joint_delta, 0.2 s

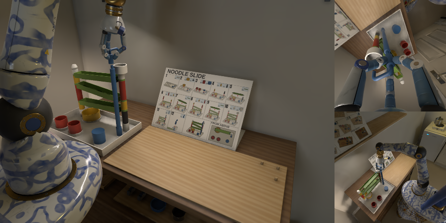R joints 11 16 28 87 4 79 -105, 483 136 373, -6 20 -98, -50 84 20, 14, tips 0 -15 145, 13 7 145, -14 7 145. Torso joints 572. Base. Camera -151 -484 554, 78 45 -44, 50 -87 0

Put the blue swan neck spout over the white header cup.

R501505499501500494495486t500514492i483491490m517491490 B500500500
